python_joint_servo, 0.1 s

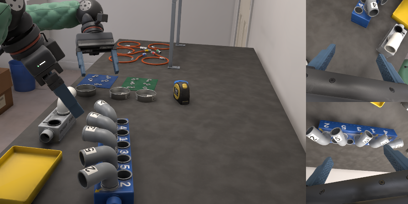R joints 126 99 -100 124 -102 92 41, 560 -650 192, 47 -17 -87, 32 95 -1, 110. L joints 90 -10 -78 44 122 -78 114, 853 -405 128, -34 -62 -71, -88 48 0, 90. Torso joints 453. Camera 189 -1194 461, 70 60 -39, 66 -75 4
right.servo_j([2.205, 1.727, -1.750, 2.156, -1.775, 1.613, 0.712])
right.gripper.move(0.110)
left.servo_j([1.577, -0.182, -1.356, 0.773, 2.125, -1.369, 1.991])
left.gripper.move(0.090)
torso.move(0.453)

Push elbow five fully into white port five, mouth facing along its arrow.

right.servo_j([2.204, 1.761, -1.736, 2.220, -1.829, 1.556, 0.744])
left.servo_j([1.576, -0.183, -1.356, 0.771, 2.125, -1.370, 1.989])
